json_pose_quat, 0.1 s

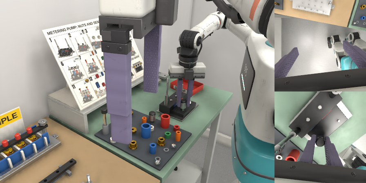R 314 -233 60, 0 0 -100, -95 -33 0, 25. L 330 320 366, 0 0 -100, 0 -100 0, 128. Base. Camera 240 609 549, 27 -84 -47, -95 -31 0
{"right": {"position": [0.314, -0.233, 0.060], "rotation": [0.001, -0.814, 0.581, 0.000], "gripper": 0.025}, "left": {"position": [0.330, 0.320, 0.366], "rotation": [0.001, 1.000, -0.001, 0.000], "gripper": 0.128}, "base": [0.000, 0.000, 0.000]}

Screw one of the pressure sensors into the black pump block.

{"right": {"position": [0.314, -0.233, 0.057], "rotation": [0.001, -0.699, 0.715, 0.000], "gripper": 0.039}}
